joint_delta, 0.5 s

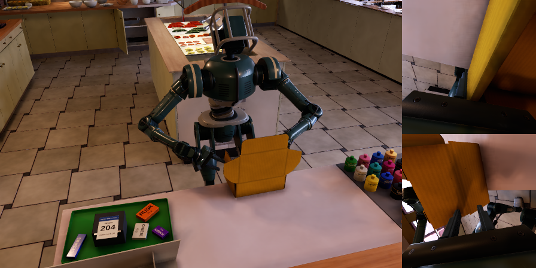R joints 11 51 -24 107 103 -65 21, 388 -160 857, 5 84 -54, -4 -54 -84, 38. L joints 57 29 -77 90 75 -94 60, 399 116 780, -27 0 -96, 2 -100 0, 9. Torso joints 387. Base. Camera 1646 -544 1790, -84 20 -50, 24 97 -2

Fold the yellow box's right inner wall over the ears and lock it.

R531487479496482484517490 L497493498485509498485491
